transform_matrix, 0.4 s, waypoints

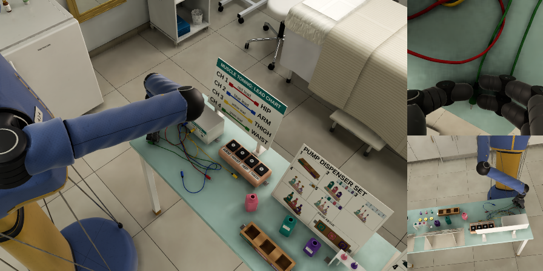R 566 209 830, -6 -3 -100, -59 -81 6, 6, tips 0 -14 156, 15 14 158, -15 13 158. Base. Camera 344 -920 2337, 24 55 -80, 92 -39 0
matrix: 0.806 -0.588 -0.064 0.566 -0.591 -0.806 -0.030 0.209 -0.034 0.062 -0.997 0.830; gripper: 0.006; thumb: 0.000 -0.014 0.156; index: 0.015 0.014 0.158; middle: -0.015 0.013 0.158
base: 0.000 0.000 0.000

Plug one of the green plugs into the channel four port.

matrix: 0.802 -0.595 -0.055 0.564 -0.597 -0.802 -0.028 0.212 -0.028 0.056 -0.998 0.826; gripper: 0.013; thumb: 0.000 -0.019 0.158; index: 0.015 0.017 0.160; middle: -0.015 0.017 0.160
